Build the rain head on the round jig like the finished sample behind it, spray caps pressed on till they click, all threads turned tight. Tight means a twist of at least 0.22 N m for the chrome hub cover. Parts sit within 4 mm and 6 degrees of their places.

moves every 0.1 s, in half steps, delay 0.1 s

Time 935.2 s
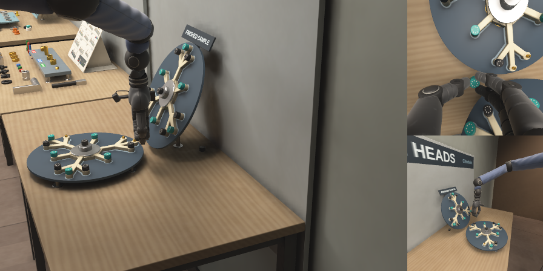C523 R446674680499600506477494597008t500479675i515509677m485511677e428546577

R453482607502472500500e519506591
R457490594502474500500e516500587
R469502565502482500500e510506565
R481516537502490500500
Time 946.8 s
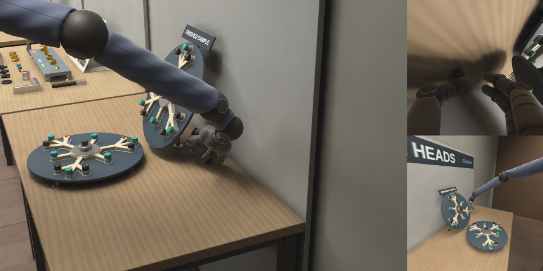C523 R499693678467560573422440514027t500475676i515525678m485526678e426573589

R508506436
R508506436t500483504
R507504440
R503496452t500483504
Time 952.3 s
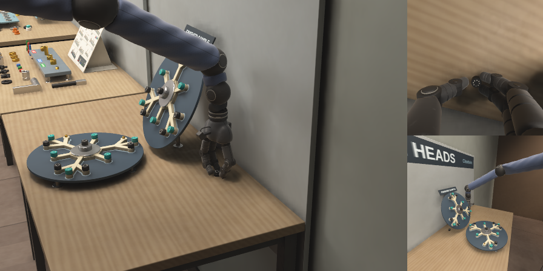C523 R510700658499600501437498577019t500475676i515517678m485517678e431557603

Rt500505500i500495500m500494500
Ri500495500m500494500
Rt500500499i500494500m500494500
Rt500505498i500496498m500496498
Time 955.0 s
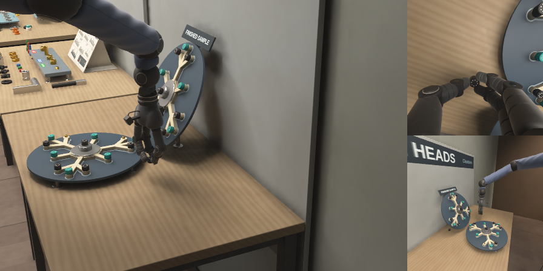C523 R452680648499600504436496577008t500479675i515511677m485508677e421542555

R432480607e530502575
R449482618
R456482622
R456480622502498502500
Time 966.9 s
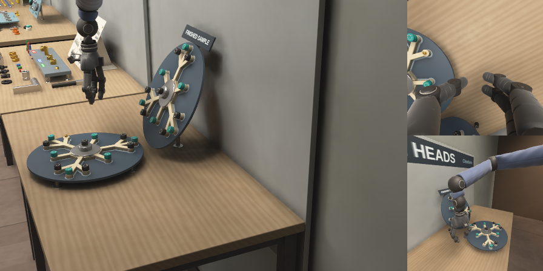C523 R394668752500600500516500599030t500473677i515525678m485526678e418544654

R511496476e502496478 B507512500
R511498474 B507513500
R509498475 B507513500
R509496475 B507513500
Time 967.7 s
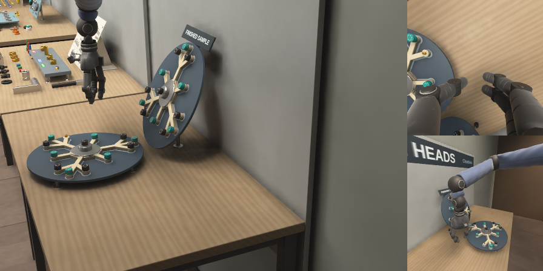C523 R394668752500600500517500599030t500473677i515525678m485526678e414543654

R510496471 B507514500
R510496471 B508514500
R512498472 B508514500
R514498470 B508514499
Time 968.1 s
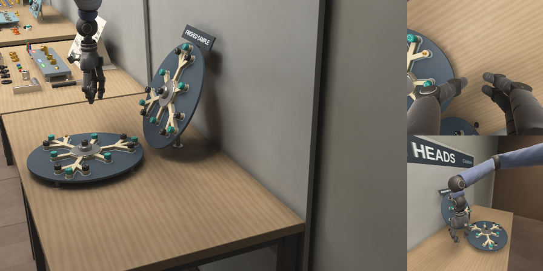C523 R394667753500600500516500599030t500473677i515525678m485526678e410543653

R514498470 B508514500
R512496470 B508514500
R512496470e497496471 B508515500
R512496470e497492471 B508515500
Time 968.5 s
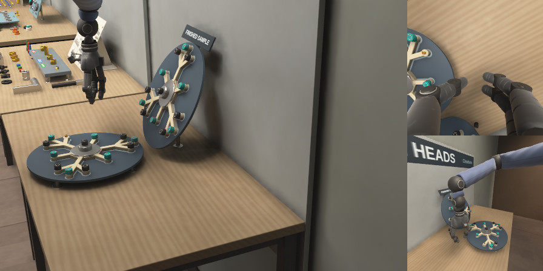C523 R395668752500600500517500599030t500473677i515525678m485526678e407543652

R512496472 B508515500
R512498470 B508515500
R512498468 B508515500
R512496468 B508515500
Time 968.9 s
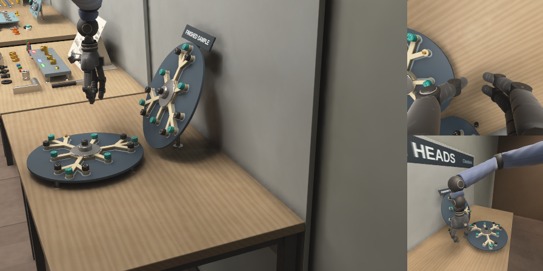C523 R395668753500600500517500599030t500473677i515525678m485526678e403542653

R512496468 B508516500
R512496470 B508516500
R512496470 B508516500
R512498468 B509516500
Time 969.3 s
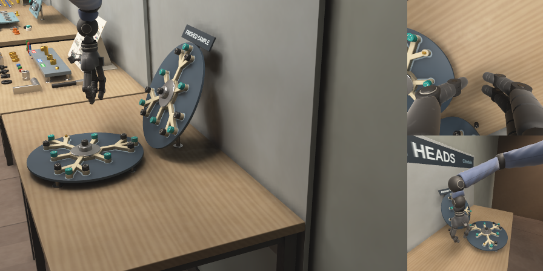C523 R395667752500600500517500599030t500473677i515525678m485526678e398542652

R512498468 B509515500
R515496466 B509516500
R514496468 B508516500
R512496468 B508516500
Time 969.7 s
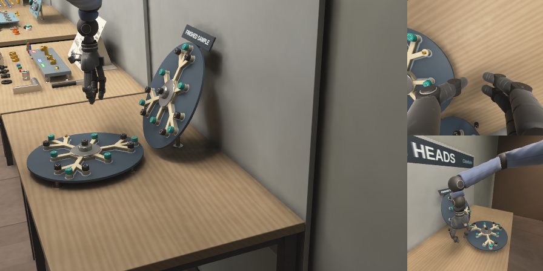C523 R395668752500600500517500599030t500473677i515525678m485526678e393542652

R512496468 B509516500
R513496466 B509516500
R512496470 B508516499
R514498468 B508516500
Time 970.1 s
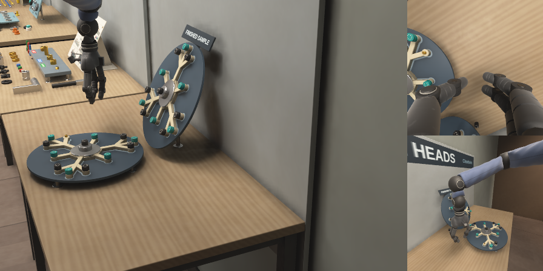C523 R395668752500600500517500599030t500473677i515525678m485526678e388541652

R515498466e492496476 B509516500
R512496468e492494476 B509516500
R514496468 B509516500
R513496466 B509516500
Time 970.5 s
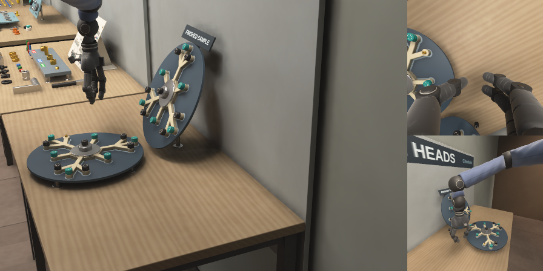C523 R395668752500600500517500599030t500473677i515525678m485526678e383540653

R512496468 B509517500
R512496468 B509517500
R514496468 B508516500
R514496468 B508516500
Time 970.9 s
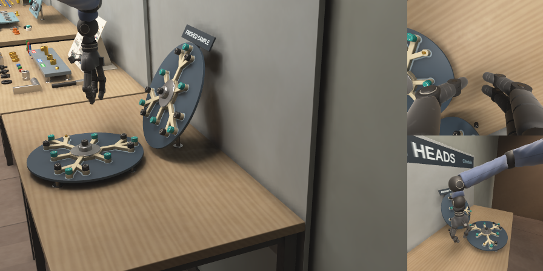C523 R395667753500600500517500599030t500473677i515525678m485526678e377540654

R513498464 B509516500
R513498466 B509516500
R514498468 B509516500
R512496468 B508516500
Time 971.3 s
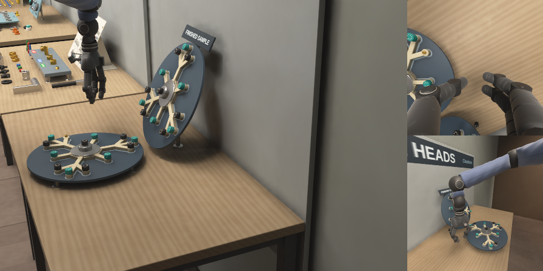C523 R395668753500600500517500599030t500473677i515525678m485526678e371540656

R512496468 B509516500
R512496468 B509516500
R512496468 B508516499
R515498466 B508516500
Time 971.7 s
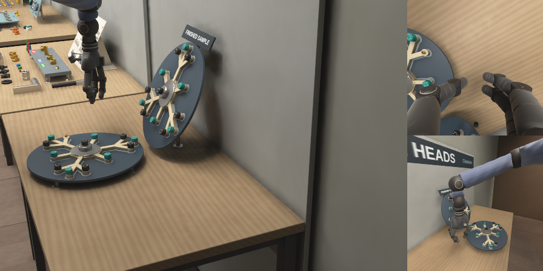C523 R395668753500600500517500599030t500473677i515525678m485526678e365540657

R515496466 B509516500
R514496470 B509516500
R512496470 B508516500
R512496470 B508515500
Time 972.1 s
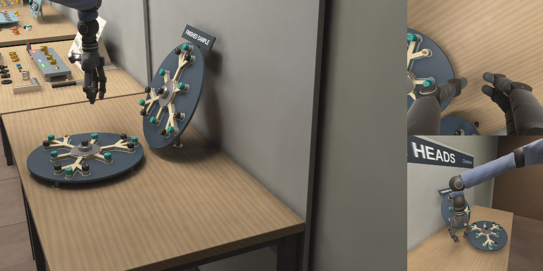C523 R395668753500600500517500599030t500473677i515525678m485526678e359539659

R513496466 B508515500
R512496468 B508515500
R512496470 B508516500
R512496470 B509516500
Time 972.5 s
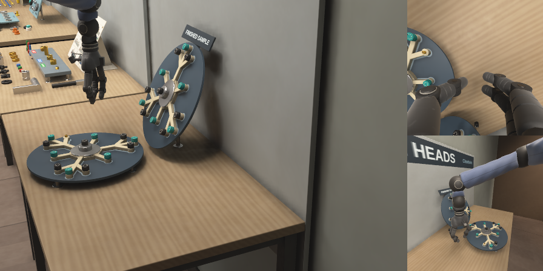C523 R395668753500600500517500599030t500473677i515525678m485526678e354539662

R510498469 B509515500
R512498470 B508515500
R512498470 B507515500
R512496468 B508515500
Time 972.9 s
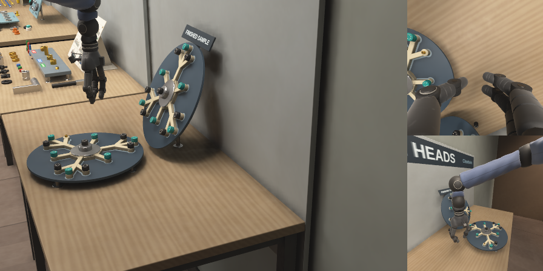C523 R395668753500600500517500599030t500473677i515525678m485526678e348539665

R512494470 B508514500
R514496472 B508514500
R511496474 B508514500
R512496472 B508515500
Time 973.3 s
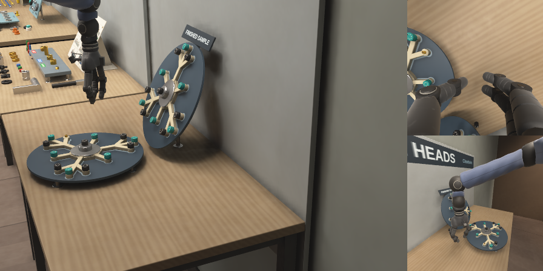C523 R396668753500600500517500599030t500473677i515525678m485526678e343538668

R512496472 B507514500
R510496471 B507514500
R510496471 B507514500
R509496473 B507513499
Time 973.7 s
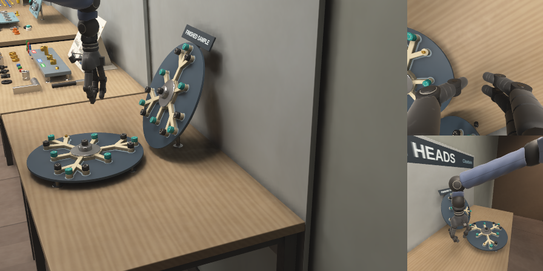C523 R395668753500600500517500599030t500473677i515525678m485526678e338538671

R511498474 B507513500
R511498474 B507513500
R509496475 B507513500
R509496473e493502495 B507513500
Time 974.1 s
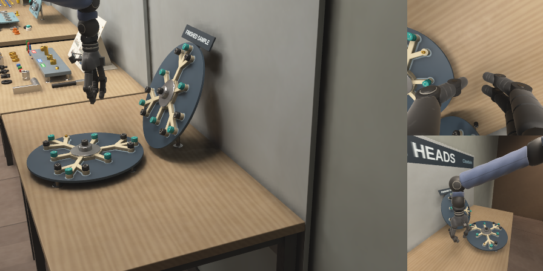C523 R395668753500600500517500599030t500473677i515525678m485526678e334537674

R509496473e495506495 B507513500
R509496475e498506498 B507512500
R509496475e496504497 B507512500
R510496478 B506512500
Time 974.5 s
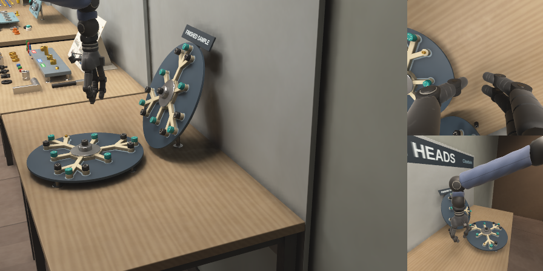C523 R395668753500600500517500599030t500473677i515525678m485526678e329538678

R509496475 B506512500
R507496477 B506511500
R507496477 B506511500
R508496477 B506511500
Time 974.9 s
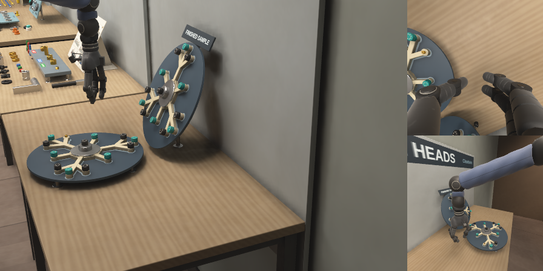C523 R396668753500600500517500599030t500473677i515525678m485526678e326538681

R508496479 B506510500
R508496479 B506510500
R508496481 B505511500
R508496481 B505510500
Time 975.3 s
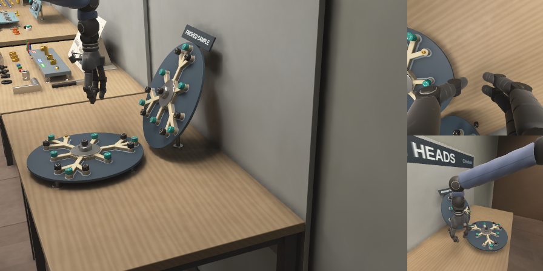C523 R396668753500600500517500599030t500473677i515525678m485526678e322538684

R506496481 B505510500
R508496481 B505509500
R508496481 B505509500
R506496481 B505509500
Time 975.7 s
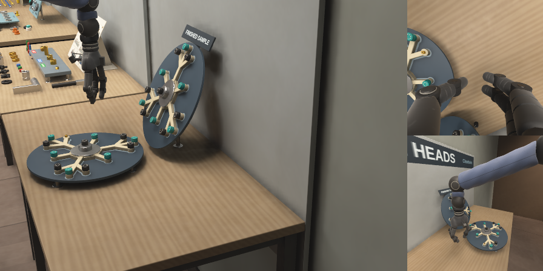C523 R396667753500600500517500599030t500473677i515525678m485526678e320538688

R506498481 B505509500
R503496482 B505508500
R503496484 B504508500
R505496485 B504508500
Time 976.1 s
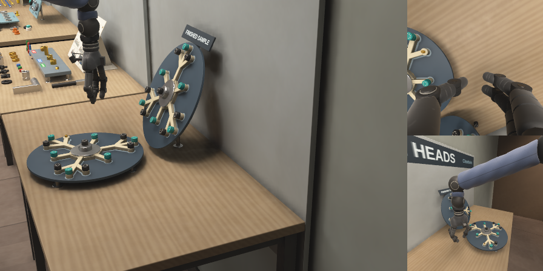C523 R396668753500600500517500599030t500473677i515525678m485526678e317537690

R505496485 B504508500
R503496484 B504507499
R503498486 B504507500
R505496487 B504507500
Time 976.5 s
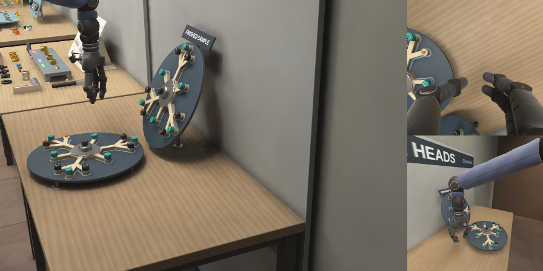C523 R396668753500600500517500599030t500473677i515525678m485526678e315537693

R504496489 B503507500
R502496488 B503506500
R502496488 B503505500
R502496488 B503505500
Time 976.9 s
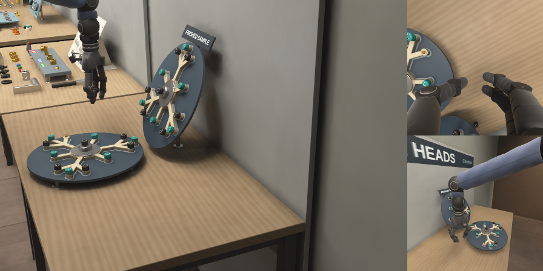C523 R396668753500600500517500599030t500473677i515525678m485526678e314537695

R502496488 B503505500
R502496490 B503505500
R502496492 B502505500
R502496492 B502505500
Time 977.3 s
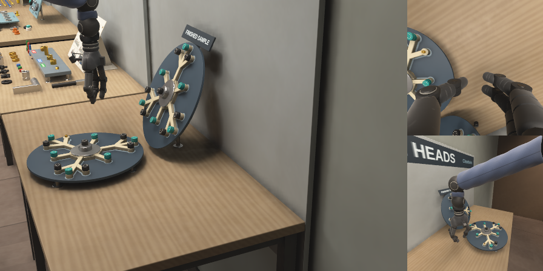C523 R396668753500600500517500599030t500473677i515525678m485526678e312537697

R500496492 B502504500
R500496492 B502503500
R499498494 B502503500
R501496494 B502503500
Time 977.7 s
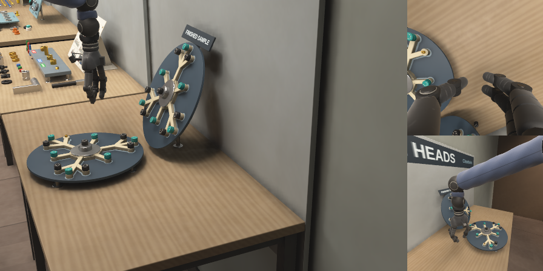C523 R396668753500600500517500599030t500473677i515525678m485526678e311537699

R499496494 B502503500
R499496494 B501503500
hold
R499496496 B501502500
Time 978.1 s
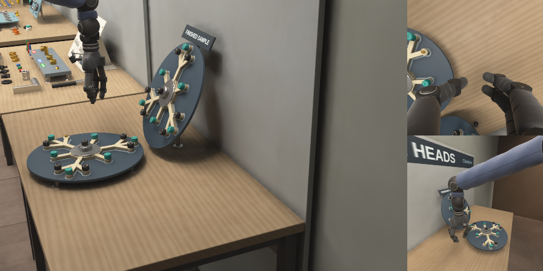C523 R396668753500600500517500599030t500473677i515525678m485526678e311537699

R499496496
hold
R498496500 B500501500
hold
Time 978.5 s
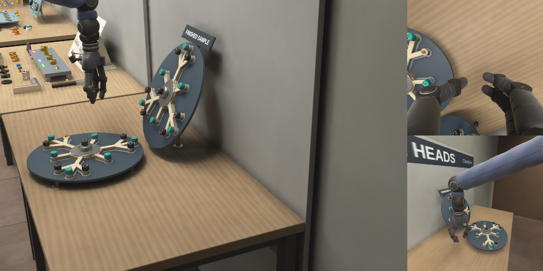C523 R396668753500600500517500599030t500473677i515525678m485526678e310537700

hold
hold
hold
R503502505500508490500
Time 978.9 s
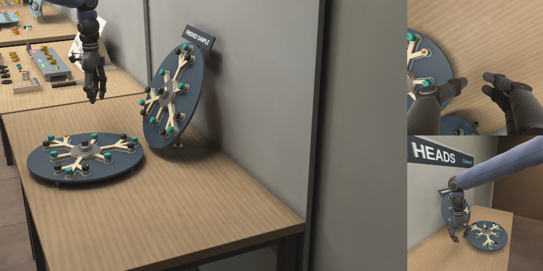C523 R396668753500600500517500599030t500473677i515525678m485526678e310537700

R510508510500518480500
R519518518498530467500
R528524526497540455500
R534532535497548442500
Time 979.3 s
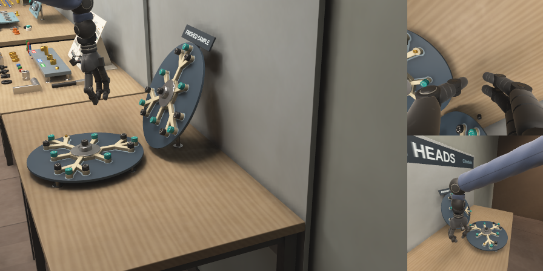C523 R401672756521598496536496593030t500473677i515525678m485526678e308537698

R539536540498552436500
R539536540498554436500
R539536538498554436500
R536532535498546445500
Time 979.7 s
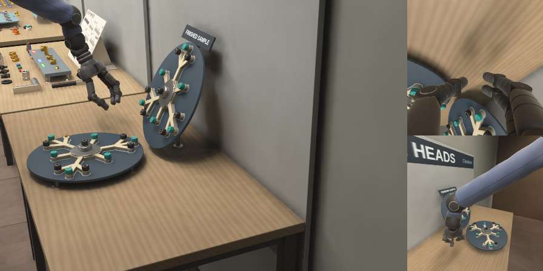C523 R410678763553583481561479577030t500473677i515525678m485526678e317539708

R529528530497540453500
R526524523496536456500
R526522525498534459500e572544644
R526520525497532461500
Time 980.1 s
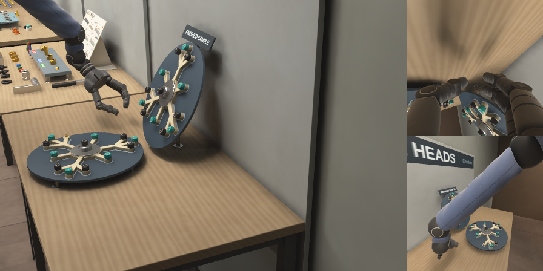C523 R418686768570559460570455555030t500473677i515525678m485526678e332546733

R528518526497532463500
R534516513497526471500
R552506496497514483500e511550557
R564498476497506493500
